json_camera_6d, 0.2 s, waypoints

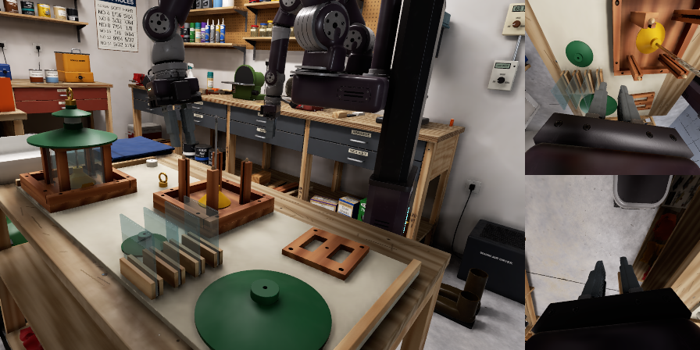R 32 -165 1372, -7 95 31, -26 28 -92, 28. L -167 -73 704, 14 97 18, 80 -22 56, 22. Base. Camera 1175, 7 -95 -31
{"right": {"position": [0.032, -0.165, 1.372], "rotation": [0.963, 0.145, -0.226, -0.259, 0.279, -0.924], "gripper": 0.028}, "left": {"position": [-0.167, -0.073, 0.704], "rotation": [-0.584, -0.071, 0.809, 0.800, -0.219, 0.558], "gripper": 0.022}, "base": [0.000, 0.000, 0.000]}

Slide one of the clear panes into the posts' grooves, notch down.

{"right": {"position": [0.032, -0.165, 1.372], "rotation": [0.963, 0.145, -0.227, -0.260, 0.279, -0.925], "gripper": 0.028}, "left": {"position": [-0.152, -0.045, 0.655], "rotation": [-0.694, 0.012, 0.720, 0.699, -0.226, 0.678], "gripper": 0.022}, "base": [0.000, 0.000, 0.000]}
